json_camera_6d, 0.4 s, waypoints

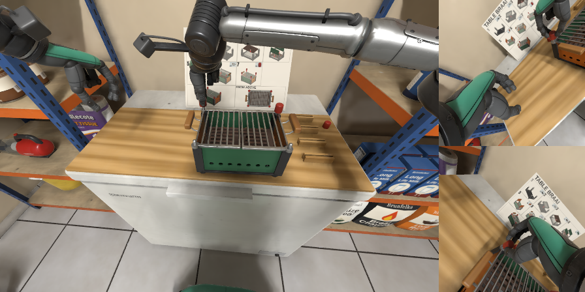R -49 -135 462, 1 63 78, -17 -77 62, 14, tips 15 30 124, 23 59 125, 6 60 125, -10 43 56, -22 41 51. L -282 -112 405, 2 70 71, -35 67 -65, 36, tips 15 -21 125, 24 -72 125, 6 -73 126, -10 -40 66, -22 -39 60. Base. Head 5 36. Camera 402, -2 -70 -72
{"right": {"position": [-0.049, -0.135, 0.462], "rotation": [-0.985, 0.140, -0.098, -0.171, -0.765, 0.621], "gripper": 0.014, "thumb": [0.015, 0.030, 0.124], "index": [0.023, 0.059, 0.125], "middle": [0.006, 0.060, 0.125], "ring": [-0.010, 0.043, 0.056], "little": [-0.022, 0.041, 0.051]}, "left": {"position": [-0.282, -0.112, 0.405], "rotation": [0.935, 0.239, -0.261, -0.354, 0.669, -0.654], "gripper": 0.036, "thumb": [0.015, -0.021, 0.125], "index": [0.024, -0.072, 0.125], "middle": [0.006, -0.073, 0.126], "ring": [-0.010, -0.040, 0.066], "little": [-0.022, -0.039, 0.060]}, "base": [0.000, 0.000, 0.000], "head": [0.094, 0.625]}

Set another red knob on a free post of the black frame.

{"right": {"position": [-0.049, -0.127, 0.470], "rotation": [-0.985, 0.141, -0.099, -0.171, -0.765, 0.621], "gripper": 0.000, "thumb": [0.016, 0.044, 0.120], "index": [0.022, 0.052, 0.123], "middle": [0.005, 0.052, 0.122], "ring": [-0.010, 0.043, 0.056], "little": [-0.022, 0.041, 0.051]}, "left": {"position": [-0.282, -0.112, 0.405], "rotation": [0.935, 0.239, -0.261, -0.354, 0.669, -0.654], "gripper": 0.036, "thumb": [0.015, -0.021, 0.125], "index": [0.024, -0.072, 0.125], "middle": [0.006, -0.073, 0.126], "ring": [-0.010, -0.040, 0.065], "little": [-0.021, -0.039, 0.060]}, "base": [0.000, 0.000, 0.000], "head": [0.095, 0.626]}
